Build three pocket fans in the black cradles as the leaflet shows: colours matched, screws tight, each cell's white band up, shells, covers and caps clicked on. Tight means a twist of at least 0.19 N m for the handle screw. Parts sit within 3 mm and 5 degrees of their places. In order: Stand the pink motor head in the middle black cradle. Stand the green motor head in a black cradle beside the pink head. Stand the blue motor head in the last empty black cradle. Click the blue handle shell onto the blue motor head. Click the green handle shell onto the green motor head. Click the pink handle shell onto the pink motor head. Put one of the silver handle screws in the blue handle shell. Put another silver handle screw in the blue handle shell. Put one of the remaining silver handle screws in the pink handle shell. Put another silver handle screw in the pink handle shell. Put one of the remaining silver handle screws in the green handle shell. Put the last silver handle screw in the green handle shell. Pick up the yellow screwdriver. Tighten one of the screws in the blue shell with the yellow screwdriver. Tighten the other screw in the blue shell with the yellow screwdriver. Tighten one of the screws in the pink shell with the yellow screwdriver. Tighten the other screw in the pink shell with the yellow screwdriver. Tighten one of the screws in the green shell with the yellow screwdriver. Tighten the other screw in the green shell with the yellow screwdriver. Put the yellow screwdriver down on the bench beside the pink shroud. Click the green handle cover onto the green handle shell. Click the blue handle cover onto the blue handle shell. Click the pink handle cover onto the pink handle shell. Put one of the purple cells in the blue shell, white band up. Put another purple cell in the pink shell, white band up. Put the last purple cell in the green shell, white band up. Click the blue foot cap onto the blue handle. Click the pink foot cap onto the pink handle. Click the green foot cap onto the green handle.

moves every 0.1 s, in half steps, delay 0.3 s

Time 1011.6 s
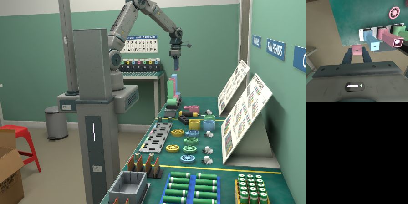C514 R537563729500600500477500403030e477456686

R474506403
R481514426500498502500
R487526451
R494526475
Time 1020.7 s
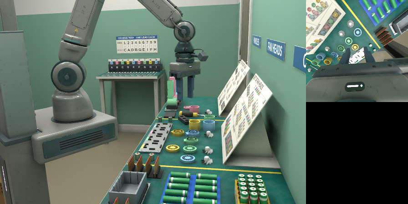C514 R528558501499600500422499437042e461445516

B500500488
R501500504
hold
hold
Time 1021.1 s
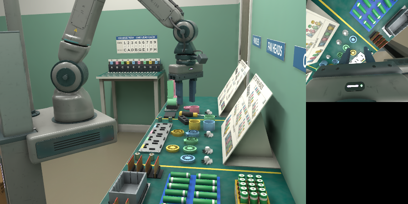C514 R527559491499600500417499445042e462445512

hold
R509492477500504500504
R517488449500508500500
R525490420500514500500
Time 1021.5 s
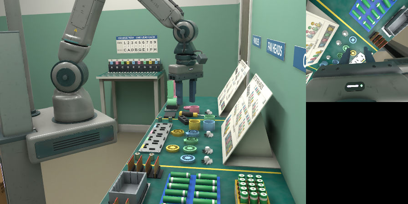C514 R527559491499600500416499445042e462445512

R532496400500520500500
R535498392500526500500
R537500388500528500500
R537500388500532500500
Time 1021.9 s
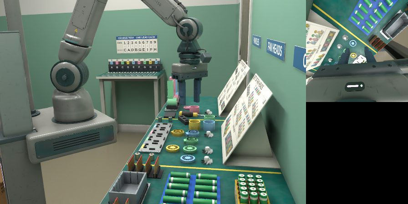C514 R531557479499600500413499451046e468448508

R537500390498534500500
R535500392498534498500
R536500394500536498500
R533500392500536498500
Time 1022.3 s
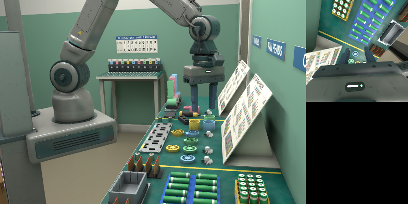C514 R539556456498600501404499471046e479456499

R536502394498536500500
R536502394498538500500
R534506396500538498500
R532520397500536498500
